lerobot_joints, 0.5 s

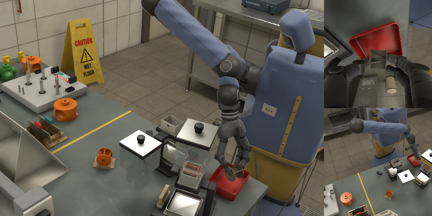R joints -39 143 60 132 -46 21 34, 583 -45 103, 15 32 -94, -91 42 0, 39, tips 0 -31 176, 15 30 178, -15 30 178. Torso joints 377. Base. Camera 1635 218 975, -74 -41 -53, -53 85 8
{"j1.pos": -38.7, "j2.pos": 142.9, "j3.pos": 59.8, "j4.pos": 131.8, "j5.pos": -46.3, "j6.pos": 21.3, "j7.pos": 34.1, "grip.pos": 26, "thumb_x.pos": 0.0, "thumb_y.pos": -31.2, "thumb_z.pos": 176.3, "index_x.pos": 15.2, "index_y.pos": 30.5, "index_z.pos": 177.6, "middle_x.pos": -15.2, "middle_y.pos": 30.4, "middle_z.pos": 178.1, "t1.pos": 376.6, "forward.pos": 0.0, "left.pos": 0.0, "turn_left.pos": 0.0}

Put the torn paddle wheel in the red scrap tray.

{"j1.pos": -42.0, "j2.pos": 143.0, "j3.pos": 58.4, "j4.pos": 133.1, "j5.pos": -45.4, "j6.pos": 16.4, "j7.pos": 33.2, "grip.pos": 16, "thumb_x.pos": 0.0, "thumb_y.pos": -20.2, "thumb_z.pos": 173.3, "index_x.pos": 15.2, "index_y.pos": 21.6, "index_z.pos": 175.6, "middle_x.pos": -15.2, "middle_y.pos": 21.7, "middle_z.pos": 176.1, "t1.pos": 376.6, "forward.pos": -0.1, "left.pos": 0.0, "turn_left.pos": 0.0}
